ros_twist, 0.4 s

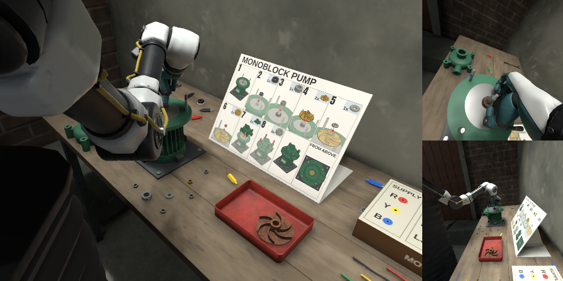R 607 -169 177, -8 16 -98, 91 42 0, 25, tips 16 19 106, 17 75 108, 7 44 74, -10 41 66, -22 40 60. Base. Camera -189 -335 592, 82 2 -57, 1 -100 -1

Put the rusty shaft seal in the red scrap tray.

twist: {linear: {x: -0.001, y: -0.001, z: -0.056}, angular: {x: 0.01, y: 0.01, z: 0.00}}
gripper: {position: 0.025}
thumb: {thumb_x: 0.000, thumb_y: 0.000, thumb_z: 0.000}
index: {index_x: 0.000, index_y: 0.000, index_z: 0.000}
middle: {middle_x: 0.000, middle_y: 0.000, middle_z: 0.000}
ring: {ring_x: 0.000, ring_y: 0.000, ring_z: 0.000}
little: {little_x: 0.000, little_y: 0.000, little_z: 0.000}
cmd_vel: {linear: {x: 0.000, y: 0.000}, angular: {z: 0.000}}
